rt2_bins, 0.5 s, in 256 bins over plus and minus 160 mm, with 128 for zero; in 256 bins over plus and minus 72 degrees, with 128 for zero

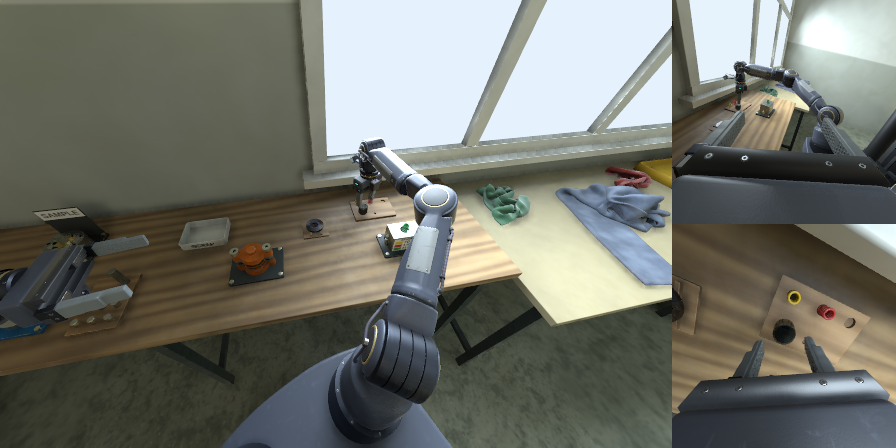R 546 -538 86, 1 0 -100, 9 -100 0, 57. L 404 116 361, -20 -98 -7, -97 19 12, 110. Base. Camera 40 -47 675, 57 -39 -72, -57 -82 0

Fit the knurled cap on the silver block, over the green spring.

0 131 129 121 128 130 129 122 128 128 128 128 128 128 0 128 128 128
